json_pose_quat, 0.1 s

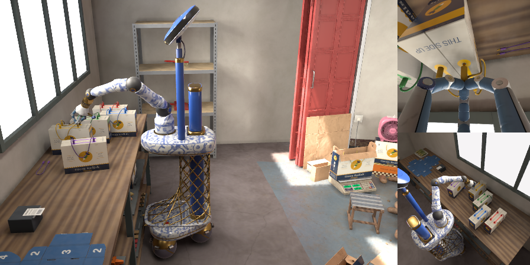R 664 51 225, 54 -13 -83, 62 73 28, 0, tips 0 -8 132, 7 6 134, -3 3 133. Base. Camera -75 2396 1039, -4 -93 -36, -100 5 -1
{"arm": {"position": [0.664, 0.051, 0.225], "rotation": [0.288, 0.362, 0.885, 0.043], "gripper": 0.000, "thumb": [0.000, -0.008, 0.132], "index": [0.007, 0.006, 0.134], "middle": [-0.003, 0.003, 0.133]}, "base": [0.000, 0.000, 0.000]}

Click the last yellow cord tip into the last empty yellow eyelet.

{"arm": {"position": [0.664, 0.052, 0.212], "rotation": [0.288, 0.363, 0.885, 0.042], "gripper": 0.007, "thumb": [0.000, 0.006, 0.123], "index": [-0.012, -0.007, 0.116], "middle": [0.013, -0.008, 0.116]}}
